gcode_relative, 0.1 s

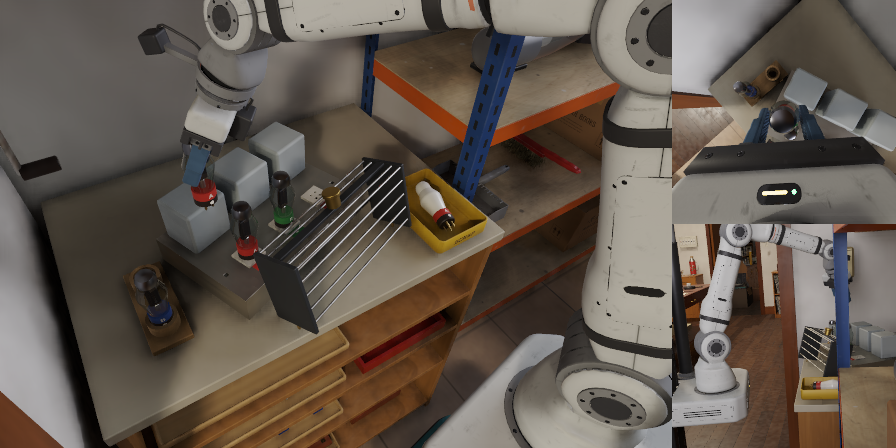R 579 231 247, 29 29 -91, 70 -72 0, 42. Camera 89 427 649, 51 -47 -72, -66 -75 3

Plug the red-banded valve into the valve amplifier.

G91 G1 X8.2 Y-22.0 Z3.1 A-0.2 B0.1 C1.3 S32.2
